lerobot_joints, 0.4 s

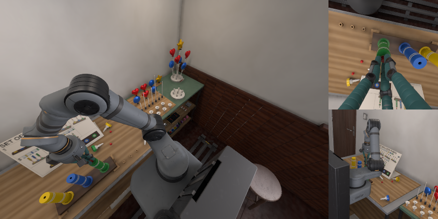R joints 10 -72 25 105 -16 59 -8, 383 286 225, 0 0 -100, -81 59 0, 10. Torso joints 808. Base. Camera -5 115 846, 45 -44 -78, -70 -71 0
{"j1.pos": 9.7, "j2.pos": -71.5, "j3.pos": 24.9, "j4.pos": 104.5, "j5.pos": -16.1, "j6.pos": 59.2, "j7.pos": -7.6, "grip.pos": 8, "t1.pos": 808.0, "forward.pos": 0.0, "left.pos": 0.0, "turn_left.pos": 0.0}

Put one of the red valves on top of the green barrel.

{"j1.pos": 10.2, "j2.pos": -71.9, "j3.pos": 26.7, "j4.pos": 105.3, "j5.pos": -15.1, "j6.pos": 56.0, "j7.pos": -6.7, "grip.pos": 0, "t1.pos": 807.9, "forward.pos": 0.0, "left.pos": 0.2, "turn_left.pos": 0.0}
